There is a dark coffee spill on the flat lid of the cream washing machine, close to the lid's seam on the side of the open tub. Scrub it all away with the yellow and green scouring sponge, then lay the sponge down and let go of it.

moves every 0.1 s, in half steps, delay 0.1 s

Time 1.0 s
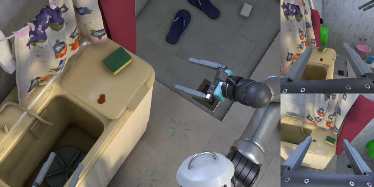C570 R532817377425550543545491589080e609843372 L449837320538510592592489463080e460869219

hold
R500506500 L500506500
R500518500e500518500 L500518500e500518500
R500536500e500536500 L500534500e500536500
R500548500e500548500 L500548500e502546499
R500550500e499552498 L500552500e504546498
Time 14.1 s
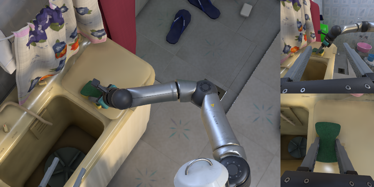C570 R461913396453582534560501580037e557864381 L449855320538510592592489463080e460886219

R550508562
R543506550
R533504533
R521492501e513486504
R510480468
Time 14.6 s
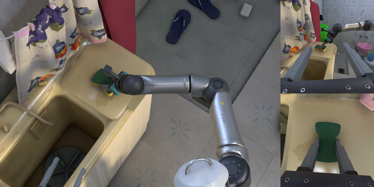C570 R469912406454582534560501580037e565862382 L449855320538510592592489463080e460886219

R495482433
R483492414
R477508420
R481518440
R493520472
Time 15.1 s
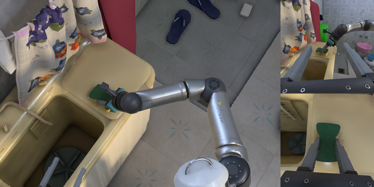C570 R466912387454582534560500580037e560863381 L449855320538510592592489463080e460886219

R505516502
R521512528
R535510547
R544508563
R544506568
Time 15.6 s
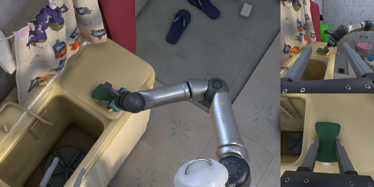C570 R471913394453582534560501580037e567863382 L449855320538510592592489463080e460886219

R538506561
R528508551
R517506534
R510506515
hold
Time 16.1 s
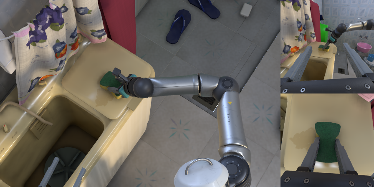C570 R476913404453582534560501580037e572862383 L449855320538510592592489463080e460886219

hold
R506490515
R507474532
R510470555
R512478572e499484503
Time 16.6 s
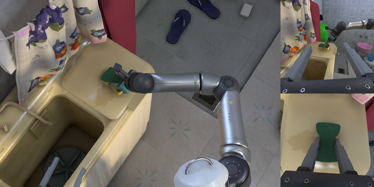C570 R478909410454582534560500580037e573860383 L449855320538510592592489463080e460886219

R510498569e496490502
R509516552
R506524529
R504522512
R501512502502500499500
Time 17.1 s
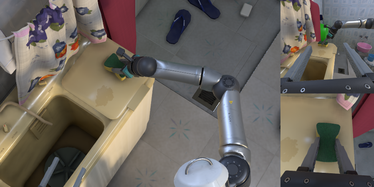C570 R479912422454582534560501580037e572860383 L449855320538510592592489463080e460886219

R500506500
hold
hold
R500504500500500500540
R500504500500500500540
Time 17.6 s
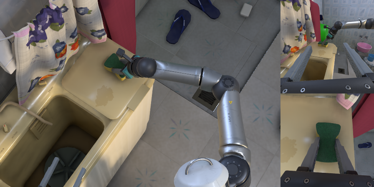C570 R479912422454582535560500580042e572860383 L449855320538510592592489463080e460886219

R500502500499500498538
hold
hold
R500500500
R502496499
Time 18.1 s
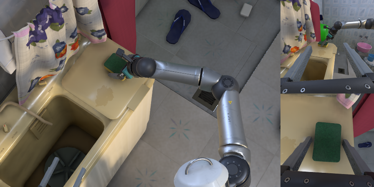C570 R479913422455582534560500580080e572860383 L449855320538510592592489463080e460886219

R505478497
R510456493
R519434484
R528420479
R534418474498500501500
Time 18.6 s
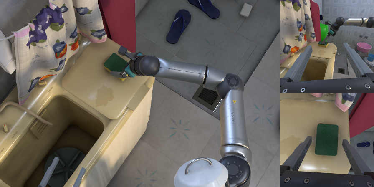C570 R483899419455582535560499580080e577855383 L449855320538510592592489463080e460886219

R537426472
R534440474
R526454480
R514476488500500500500
hold
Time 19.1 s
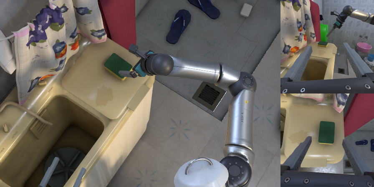C570 R491885413454582534560500580080e584851383 L449855320538510592592489463080e460886219

R500500500
hold
hold
hold
hold
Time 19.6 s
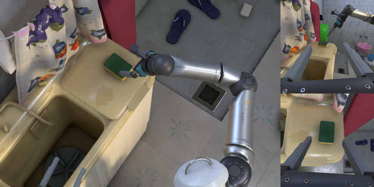C570 R491885413454582534560500580080e584851383 L449855320538510592592489463080e460886219

hold
hold
hold
hold
hold
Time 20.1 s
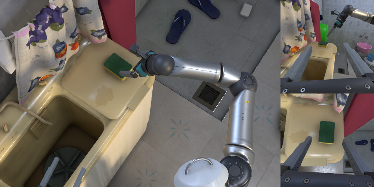C570 R491885413454582534560500580080e584851382 L449855320538510592592489463080e460886219

hold
hold
hold
hold
hold
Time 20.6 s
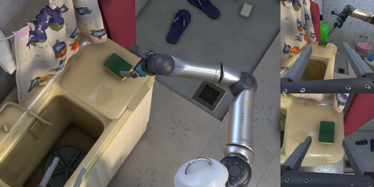C570 R491885413454582534560500580080e584851382 L449855320538510592592489463080e460886219

done
